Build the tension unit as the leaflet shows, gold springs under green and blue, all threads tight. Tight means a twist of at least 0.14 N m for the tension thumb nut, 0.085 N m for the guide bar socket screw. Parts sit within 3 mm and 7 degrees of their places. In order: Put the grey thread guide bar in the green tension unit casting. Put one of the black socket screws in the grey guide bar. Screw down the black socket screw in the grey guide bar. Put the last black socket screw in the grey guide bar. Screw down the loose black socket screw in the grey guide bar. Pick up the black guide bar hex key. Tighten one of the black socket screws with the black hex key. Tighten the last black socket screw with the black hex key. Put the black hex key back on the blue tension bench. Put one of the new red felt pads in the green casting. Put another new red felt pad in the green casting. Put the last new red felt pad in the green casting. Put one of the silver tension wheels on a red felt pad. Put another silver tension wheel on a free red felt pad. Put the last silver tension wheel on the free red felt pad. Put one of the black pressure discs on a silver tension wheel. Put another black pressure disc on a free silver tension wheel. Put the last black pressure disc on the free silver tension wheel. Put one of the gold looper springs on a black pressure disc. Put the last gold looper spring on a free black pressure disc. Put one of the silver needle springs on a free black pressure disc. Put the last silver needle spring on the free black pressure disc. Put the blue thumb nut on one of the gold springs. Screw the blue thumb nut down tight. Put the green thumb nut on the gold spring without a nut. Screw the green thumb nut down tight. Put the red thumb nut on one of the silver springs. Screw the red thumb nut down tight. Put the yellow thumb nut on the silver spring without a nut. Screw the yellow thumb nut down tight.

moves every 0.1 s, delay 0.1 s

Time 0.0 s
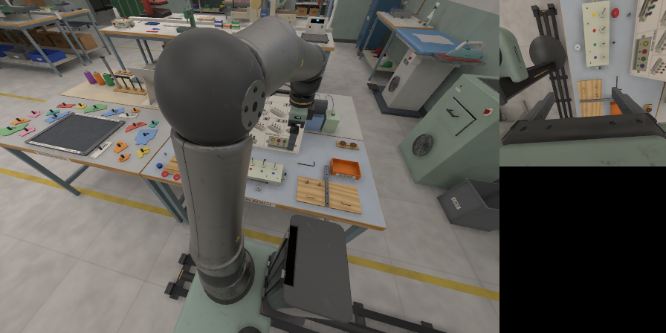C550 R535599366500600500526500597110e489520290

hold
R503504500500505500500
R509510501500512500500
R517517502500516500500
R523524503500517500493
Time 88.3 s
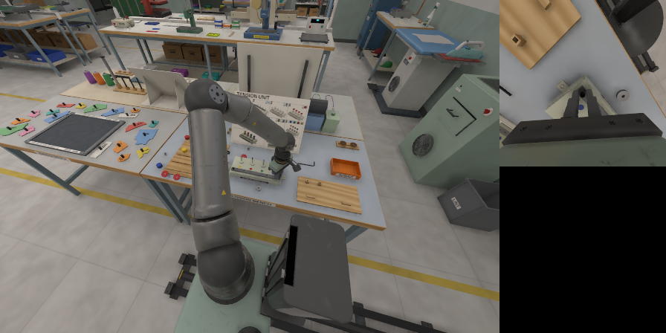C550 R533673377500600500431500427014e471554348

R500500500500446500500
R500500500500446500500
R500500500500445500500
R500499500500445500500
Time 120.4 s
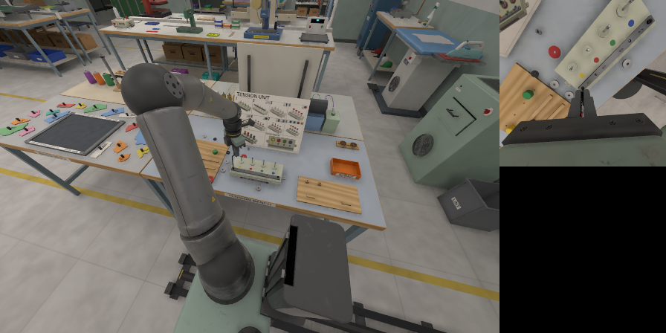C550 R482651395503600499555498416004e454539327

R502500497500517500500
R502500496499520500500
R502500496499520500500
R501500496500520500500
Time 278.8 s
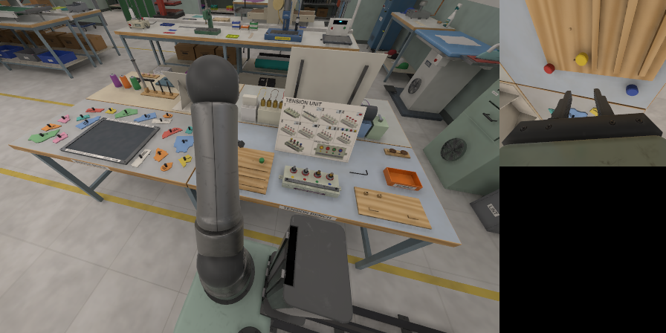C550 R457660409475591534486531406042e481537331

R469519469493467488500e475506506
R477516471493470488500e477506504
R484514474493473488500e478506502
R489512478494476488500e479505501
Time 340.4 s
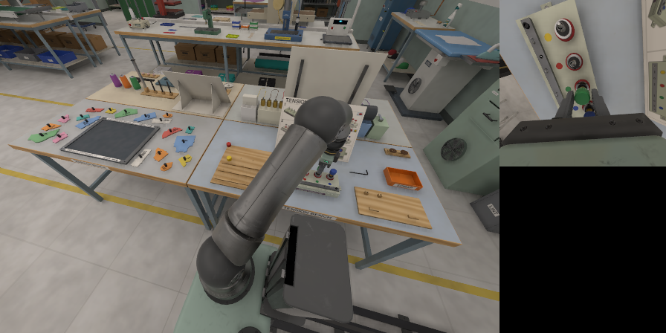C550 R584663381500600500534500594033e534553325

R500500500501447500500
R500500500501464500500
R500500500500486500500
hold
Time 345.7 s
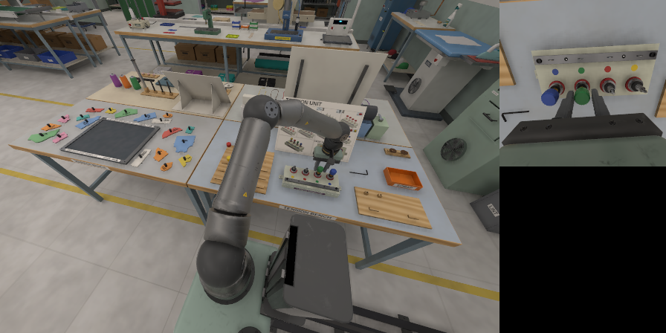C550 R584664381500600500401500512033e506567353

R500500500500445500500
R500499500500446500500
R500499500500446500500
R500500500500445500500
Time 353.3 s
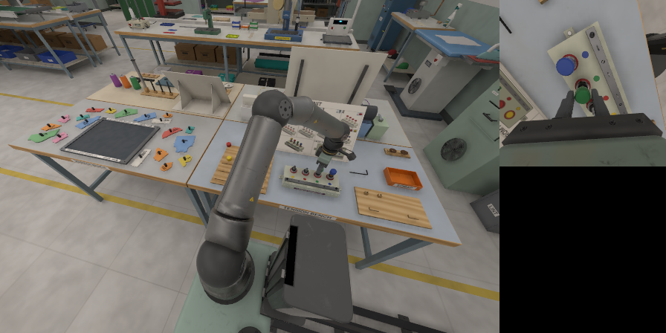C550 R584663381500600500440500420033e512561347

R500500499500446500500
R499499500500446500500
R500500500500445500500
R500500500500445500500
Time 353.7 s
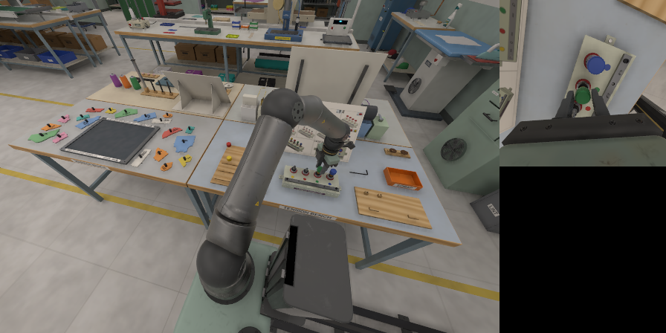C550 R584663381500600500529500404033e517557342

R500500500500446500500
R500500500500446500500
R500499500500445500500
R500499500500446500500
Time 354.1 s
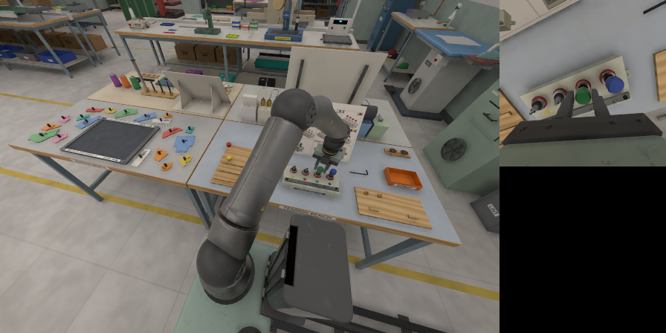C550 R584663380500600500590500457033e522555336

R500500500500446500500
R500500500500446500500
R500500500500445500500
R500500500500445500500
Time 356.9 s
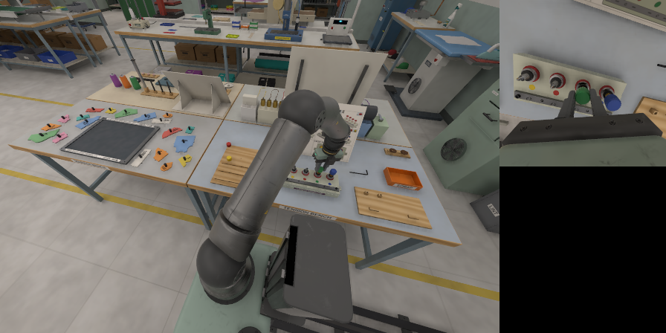C550 R584663381500600500600500499027e526554332

R500500500500554501500
R499500500500554500500
R499500500500555500500
R499500500500555501500e491505510
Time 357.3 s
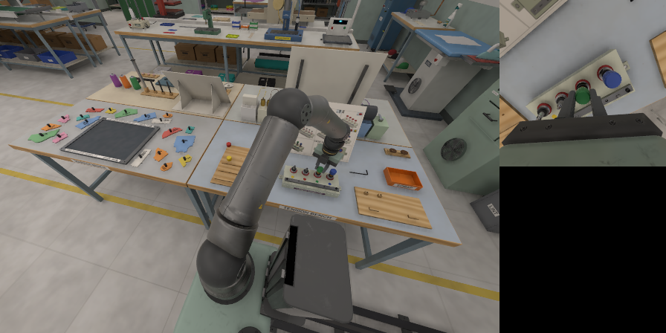C550 R584663380500600500567500426027e520555338

R499500500500554501500
R499500500500554501500
R499500500500554500500
R499500500500555500500
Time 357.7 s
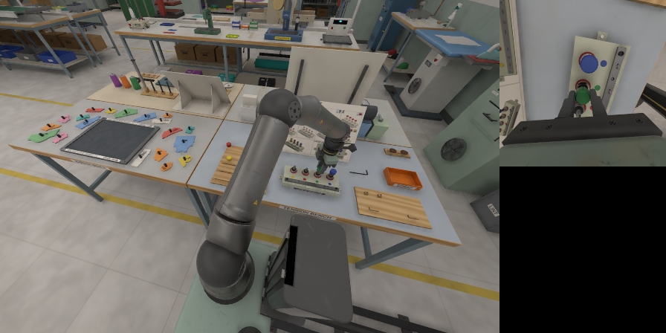C550 R584663380500600500490500401027e516558343

R499500500500555500500
R499501500500554500500
R499501500500554500500
R499501501500555500500
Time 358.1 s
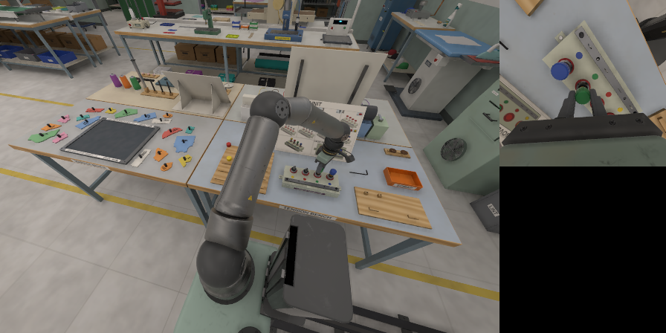C550 R584663380500600500426500432027e511562348

R499501501500555500500
R499501501500555500500
R500501500500555500500
R499501499500555501500
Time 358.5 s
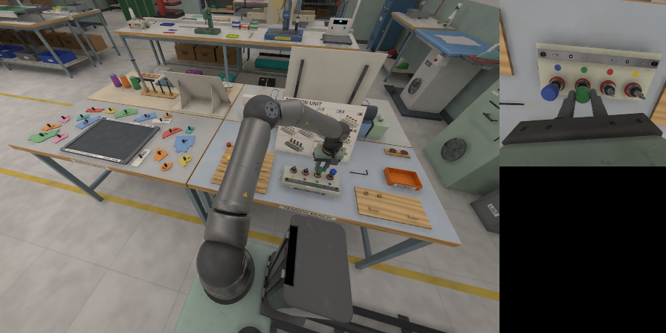C550 R584663381500600500402500519028e506567353

R499501499500554501500
R499501500500537500500
R499501500500516500500
hold
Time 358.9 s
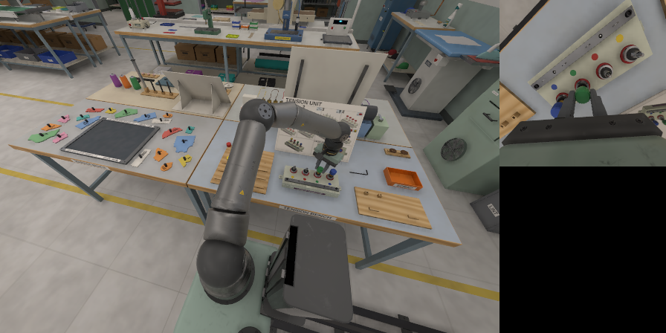C550 R584663381500600500430500572027e503572356

hold
R500500500500500500500
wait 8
R500500500500500500515
R500500500500500500507
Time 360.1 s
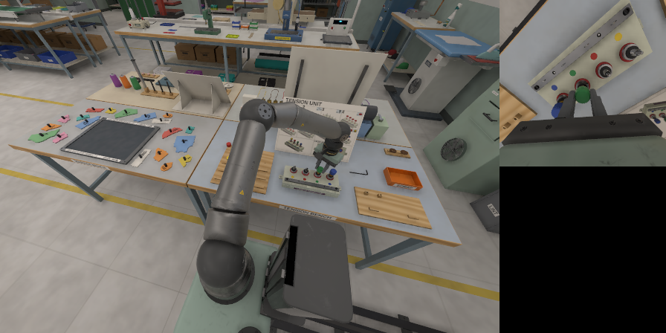C550 R584663381500600501433500574027e503572357

hold
hold
hold
hold
R499489499
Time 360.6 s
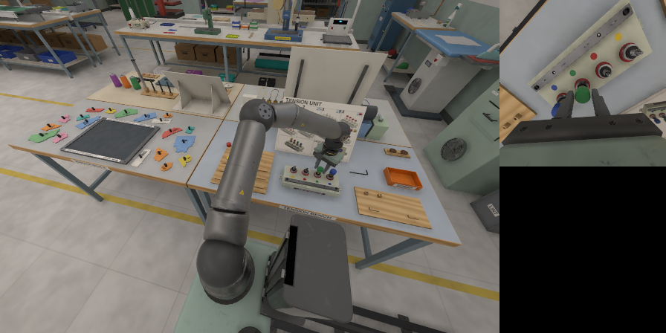C550 R584663381500600501433500574034e503572357

R498478499500499500500
R494475502500494500500
R489480506499487501500
R479486511499483500500
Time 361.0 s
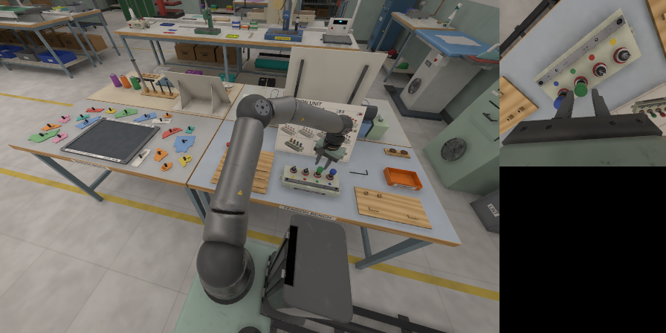C550 R582655381500600500428500569034e501568355

R469491517500483500500
R463496520500483500500
R463500519500482500508
R462502520500482500500
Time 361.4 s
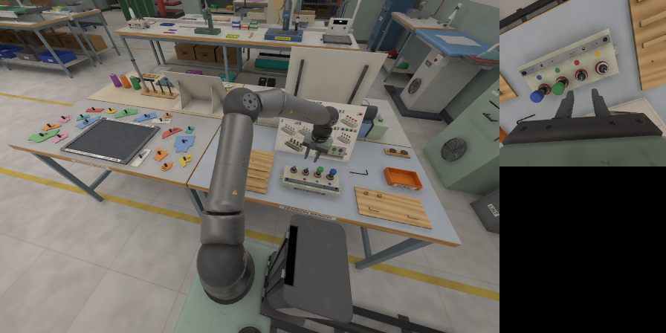C550 R571652388500600500414500551034e493562353

R462503520500482500500
R462504520500482500500
R462505520500482500500
R462505520500482501500
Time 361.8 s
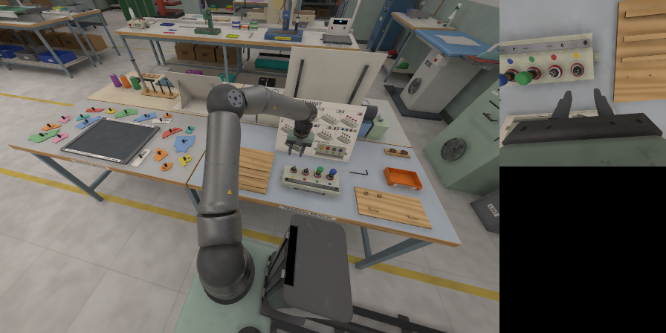C550 R552653398500600500402500522042e483560352

R462505520500482501500
R463505520500482500500
R462505520500482500500
R463505519500483500500
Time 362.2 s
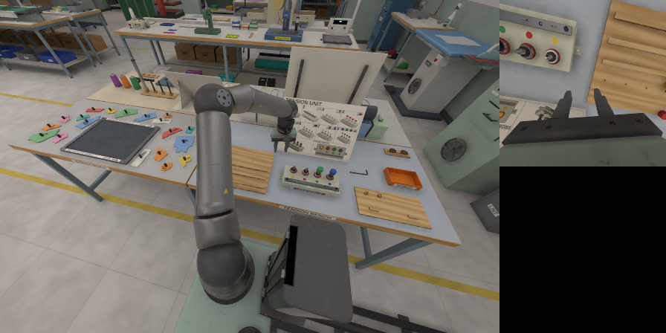C550 R536655407500600500400500494042e475559352

R463505519500483500500
R462505520500482500500
R462505520500482500500
R462504520500482500500
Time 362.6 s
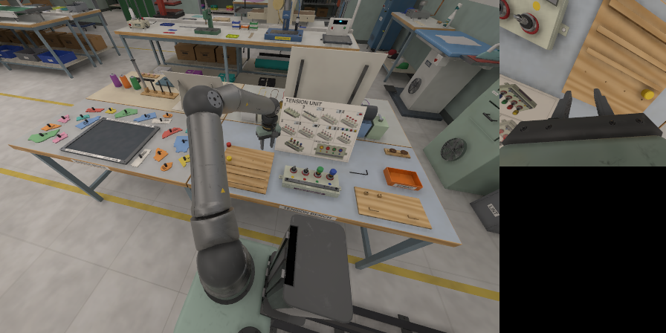C550 R519658415500600500406500467042e468560352

R462505520500482500500
R462505520501482501500
R463505520501482501500
R463505520500482500500
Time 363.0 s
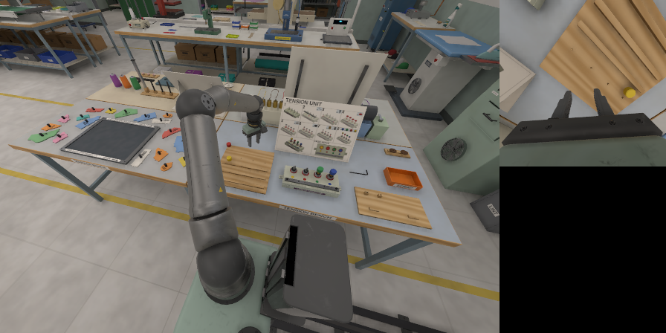C550 R502660424500600500418500443042e463563352

R462505520500483500500
R462506519500483500500
R463506519500482500500
R463507520500482500500
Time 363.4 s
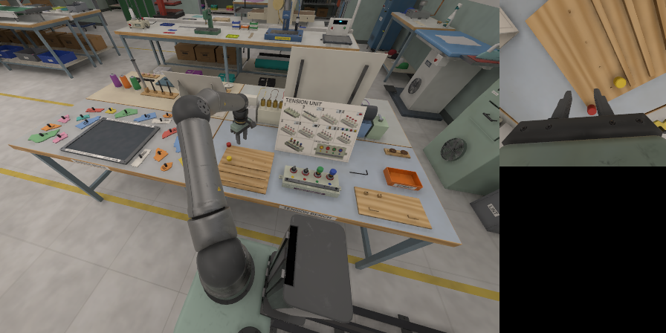C550 R486662433500600500437500423042e458568354

R464509519500482500500
R467511517501482500500
R473511514501483501500
R482511509500484501500
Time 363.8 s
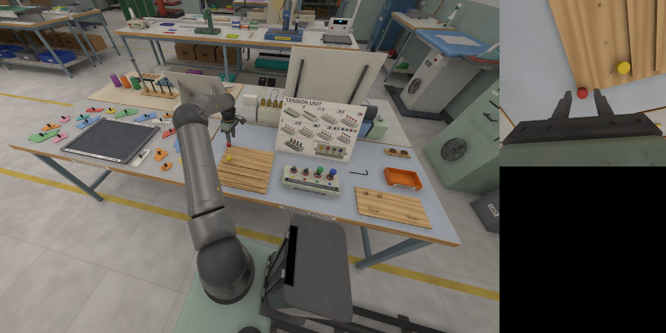C550 R471666441500600500460500408042e455575357

R491512505500487500500
R497507502500493500500
hold
hold
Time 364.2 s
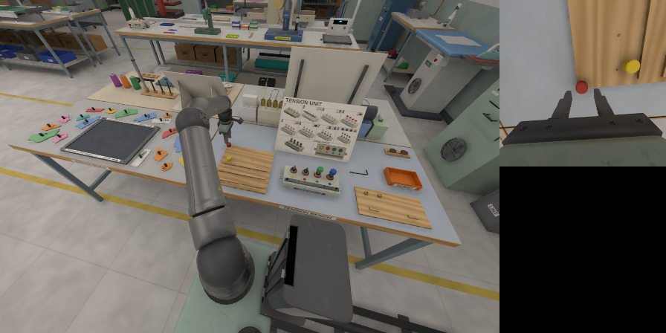C550 R467670443500600500475500403042e455580359

R500500500501500500500
hold
hold
R500512501
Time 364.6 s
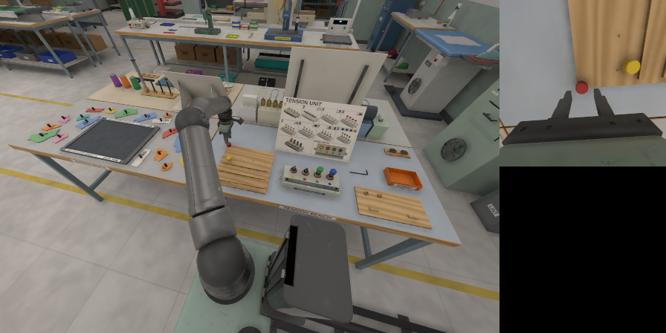C550 R467670443500600500475500403042e455579359

R499524502
R499526502499500500500
R500519501
R501511500
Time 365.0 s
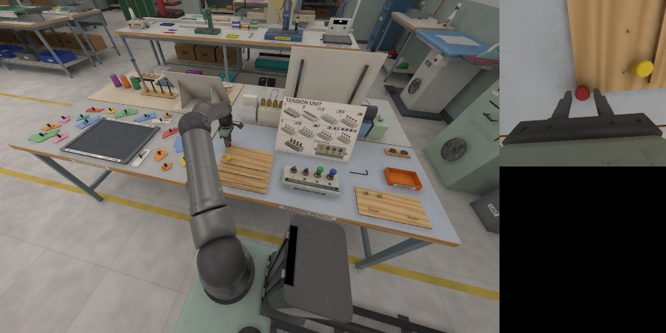C550 R467679444500600499475499403042e455584361

R500504500
hold
R500500500501500500493
R500500500
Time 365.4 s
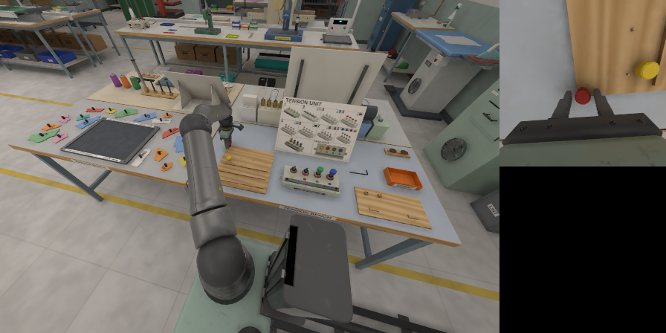C550 R467681444500600500475500403042e455586362

hold
R500500500499500500495
hold
hold
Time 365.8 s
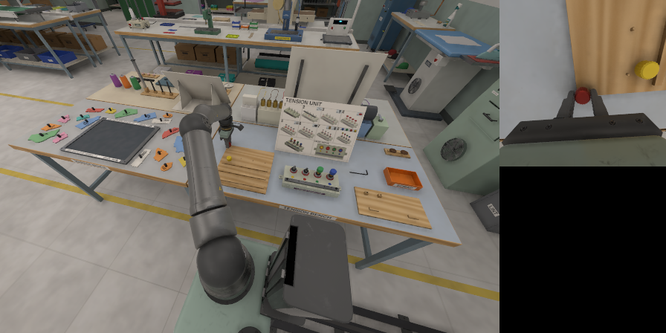C550 R467681444500600500475500403030e455586362

hold
R500500500500500500493
hold
hold
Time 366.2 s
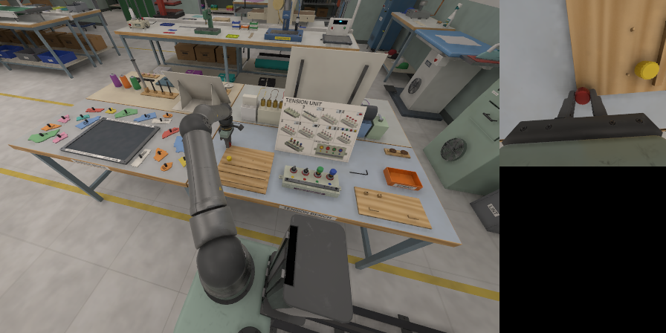C550 R467681444500600500475500403027e455586362

hold
R500500500500500500494
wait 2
R503489498500498500500
R508479495500496500500
R521476488501495500500e502475492
R535479481500494500500
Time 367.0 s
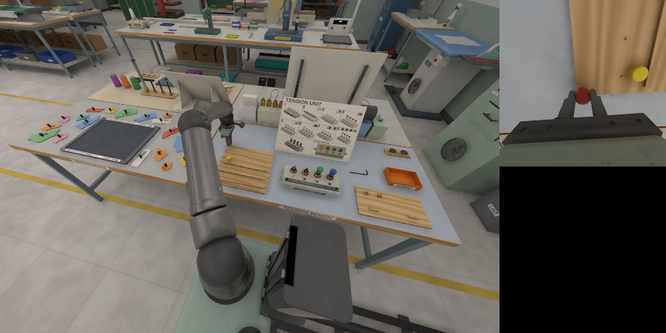C550 R470675442500600500479500402027e456582361

R542482476500492500500
R546487474499491500500
R546490474499490500500
R547491474500489500500
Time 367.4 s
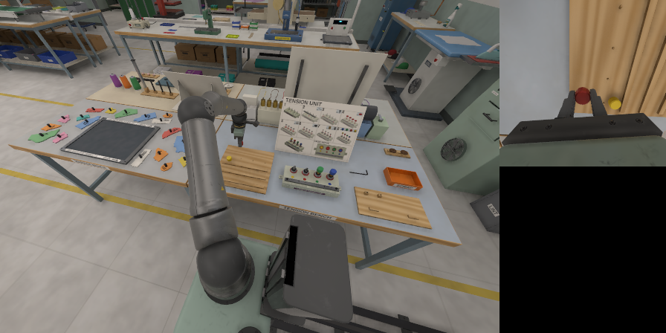C550 R488668431499600500491500400027e461569356

R546492473500488499500
R546493473500487499500
R547493474499486500500
R547492474499486500500
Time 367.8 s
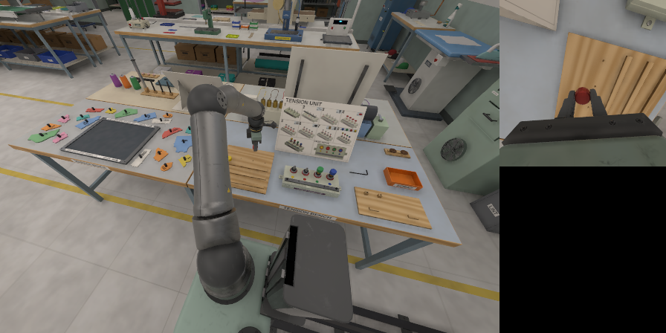C550 R509664419500600500511500401027e471559352

R547492474500486500500
R547492473500486500500
R547493473500486500500
R546493474500486500500
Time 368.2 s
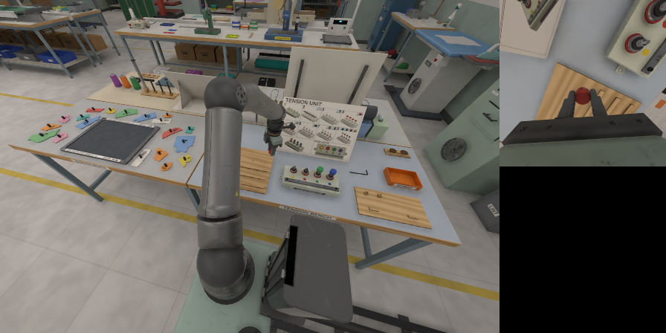C550 R529661407500600500532500405027e483553347

R546492474500487500500
R547493473499489499500
R547494473499490499500
R546496474500491500500
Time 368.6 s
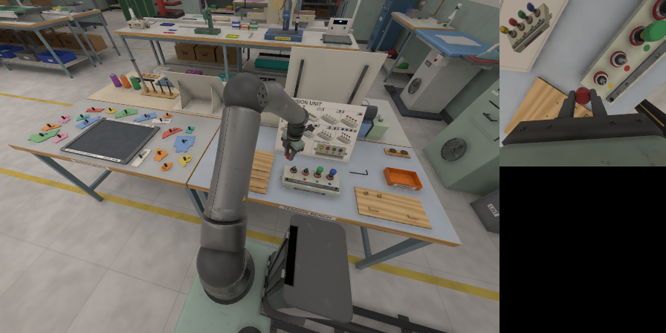C550 R550658396500600500549500413027e495549343

R543499476500492500500
R538502479500493500500
R525507486500494500500
R513511492500496500500
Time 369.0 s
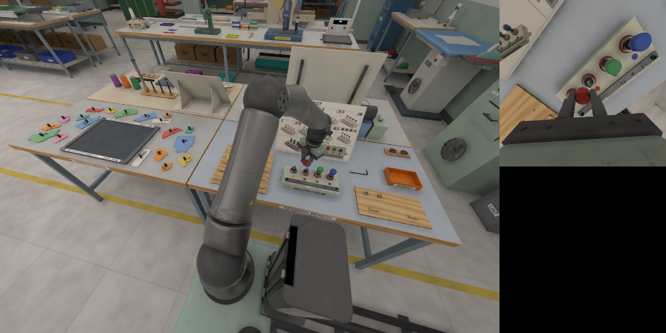C550 R567658386500600500559500419027e507549339

R505508498500498499500
hold
hold
R499500500
R499501499
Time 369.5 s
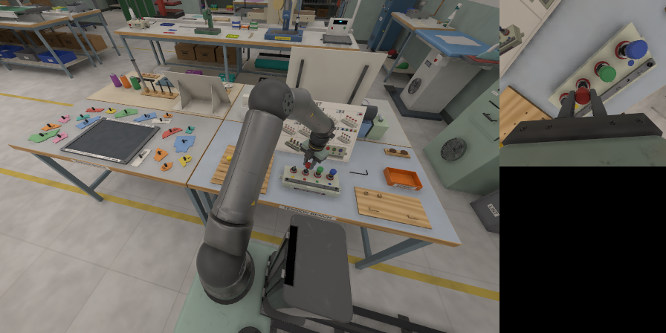C550 R570661384500600500562500421027e510551339

hold
R500503499
R500505500
R500506500
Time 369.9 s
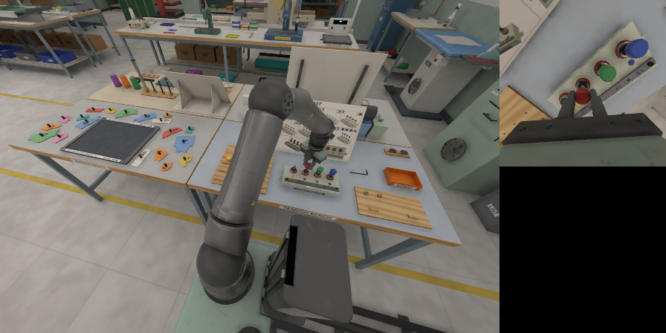C550 R569661384500600500561500421027e510551339

R500504500
hold
R500501500
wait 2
R500501500501520501500
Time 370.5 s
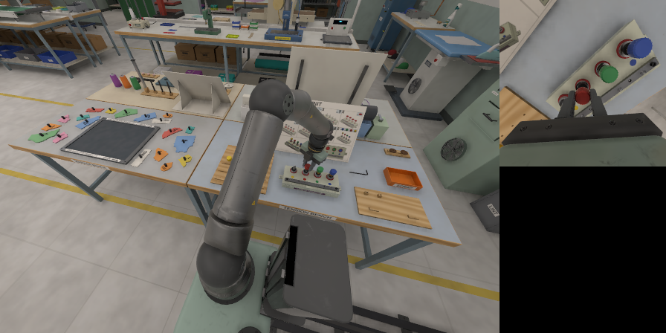C550 R569663384500600500561500421027e510552340

R500501500501541501500
R500501500500549500500
R500501500500549500500
R500501500500549500500
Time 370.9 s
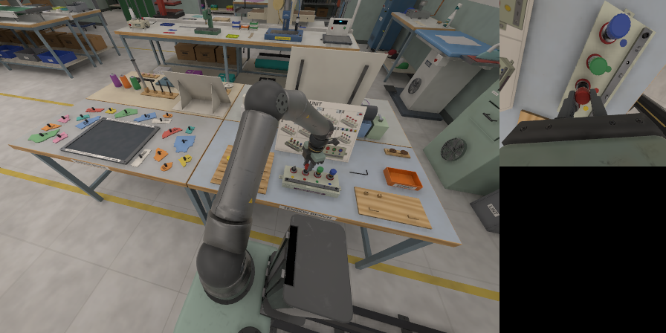C550 R569663384500600500517500402027e507553343

R500501499500549500500
R500501499500550500500
R500501499500550500500
R500501499500549500500
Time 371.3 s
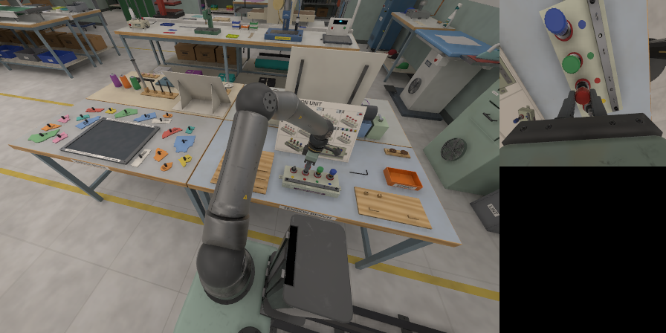C550 R569663384500600500446500416027e501557348

R500501499500549500500
R500501499500549500500
R500501499500549500500
R500501499500549500500
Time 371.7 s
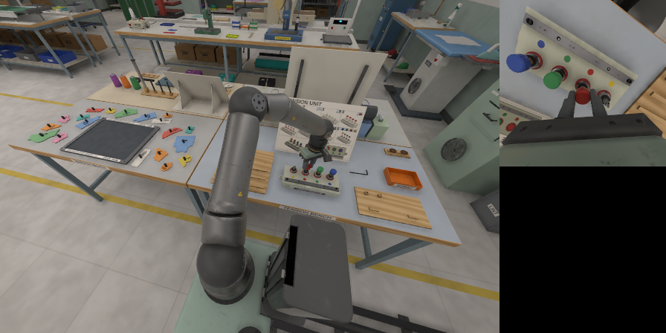C550 R569663384500600500403500475027e496562352

R500501499500550500500
R499501499500550501500
R499501499500546501500
R499501499500528500500
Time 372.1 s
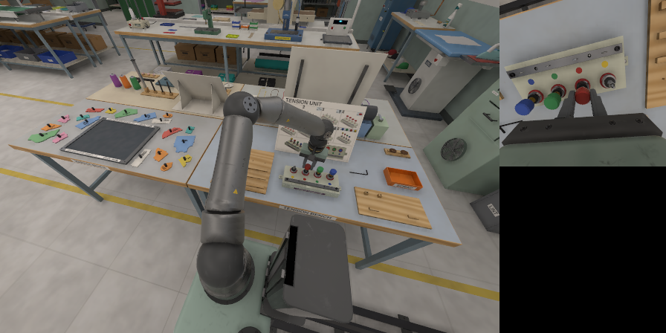C550 R569663384500600500412500548027e492567356

R499501499500510500500
hold
hold
R500500500500500500500
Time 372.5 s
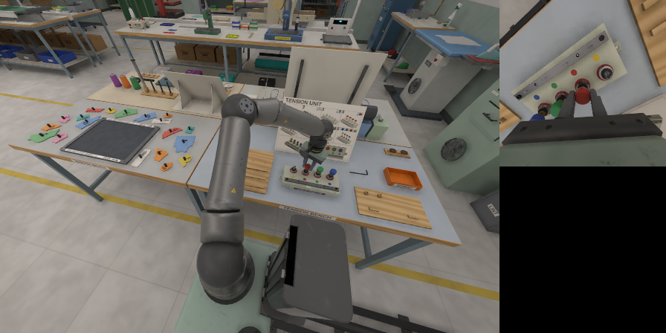C550 R570663384501600500427500568027e490568357

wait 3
R500500500500500500514
R500500500500500500506
hold
R499501500
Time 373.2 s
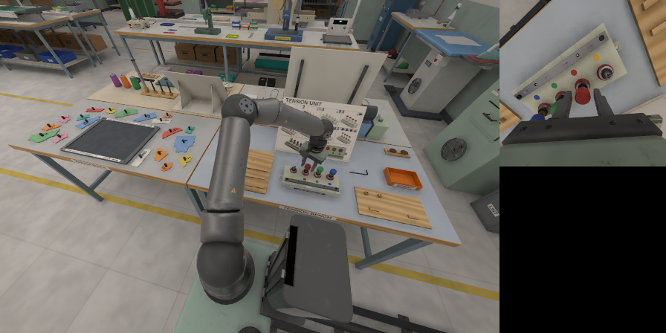C550 R570663384501600500427500568034e490568357

R499502500500498501500
R499501500500481501500
R500500500500459500500
R500500499500448500500
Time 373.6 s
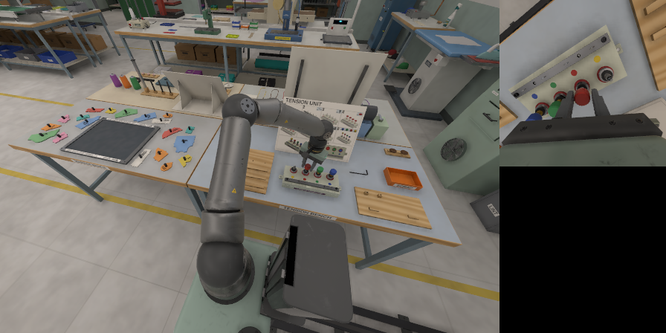C550 R569664384500600500419500559033e491568357

R500500500500446500500
R501499500500446500500
R500499500500445500500
R500500500500445500500
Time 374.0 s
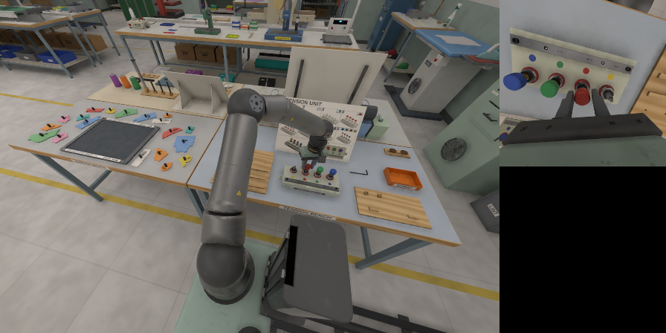C550 R569664384500600500402500482033e496562352

R500500500500446500500
R500500500500446500500
R500499500500445500500
R500500500500445500500
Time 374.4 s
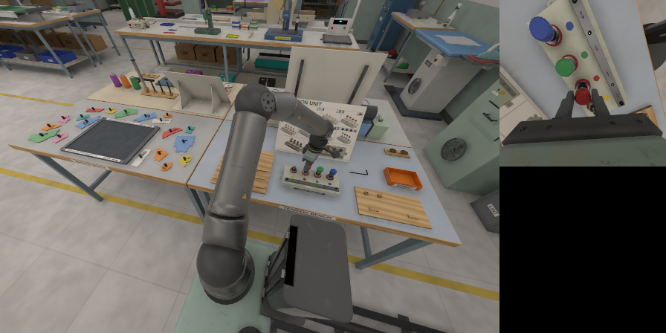C550 R569664384500600500447500415033e502557348

R500500500500446500500
R500500500500446500500
R500499500500446500500
R500500500500446500500
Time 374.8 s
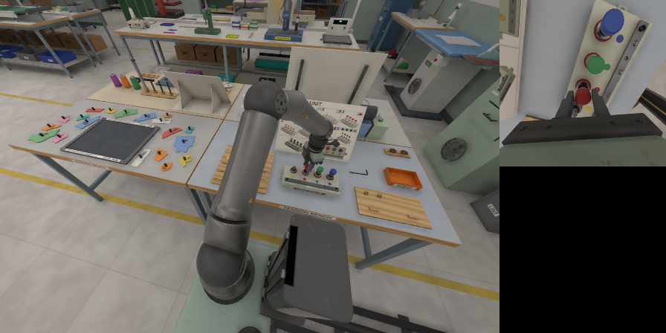C550 R569663384500600500527500404033e508553342

R500500500500445500500
R500500500500445500500
R500499500500446500500
R500499500500446500500
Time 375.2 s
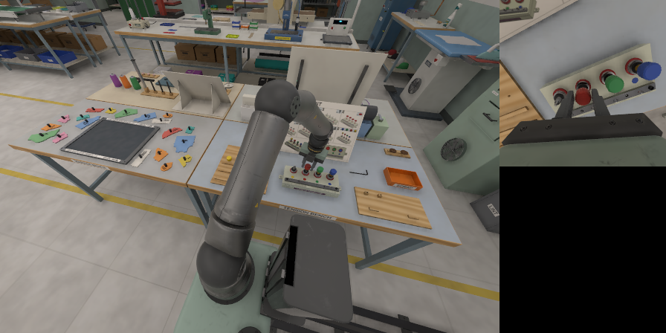C550 R569663384500600500590500455033e514551337

R500500500500445500500
R500501500500445500500
R500500500500446500500
R500499500500446500500
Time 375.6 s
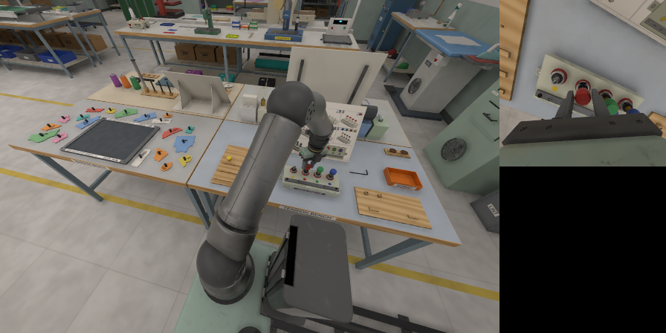C550 R569663384500600500593500536033e520549332

R500500500500446500500
R500500500500446500500
R500500500500446500500
R500500500500446500500
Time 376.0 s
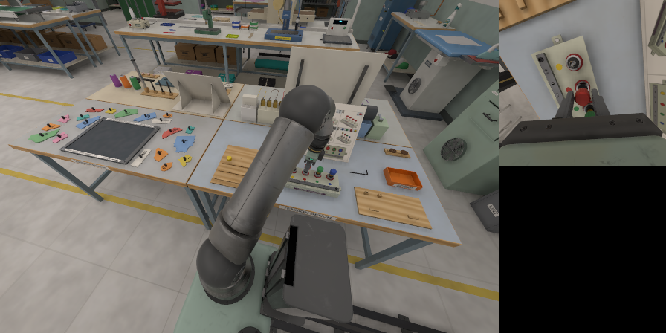C550 R569663384500600500536500593033e526549327

R500500500500447500500
R500500500500464500500
R500500499500486500500
hold
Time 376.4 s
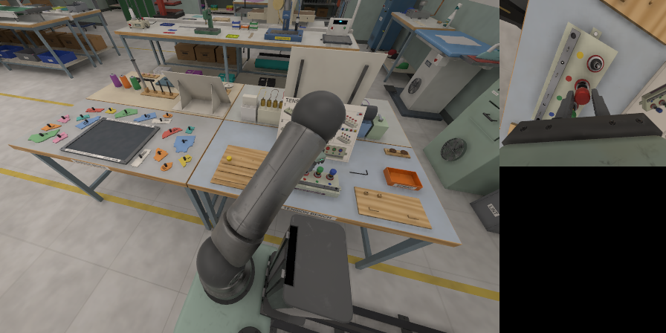C550 R569663384500600500469500595033e531550323

R500500500501500500493
hold
R500500500500501500493
hold
